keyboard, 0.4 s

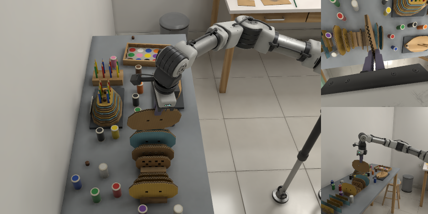R -9 756 713, -18 97 15, -20 -18 96, 6. Base. Camera 1032, 0 72 69, 100 0 0

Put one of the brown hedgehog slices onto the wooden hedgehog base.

> d15 f21 w69 i9 q11 j9
